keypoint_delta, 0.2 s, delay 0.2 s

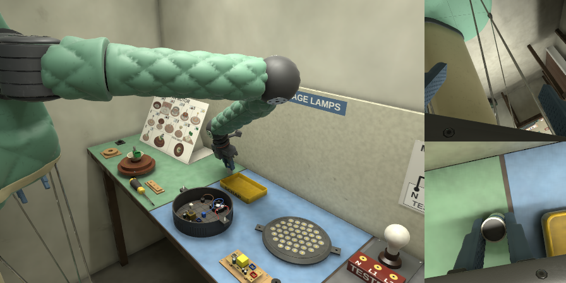R 63 644 1177, 26 94 22, 64 0 -77, 24. L -745 687 1053, 48 74 -47, 86 -50 9, 110. Base. Camera 679, -1 41 91, 100 2 0

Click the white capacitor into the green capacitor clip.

R478463500510499485481499523 L500500500500500500500500500 B500500500
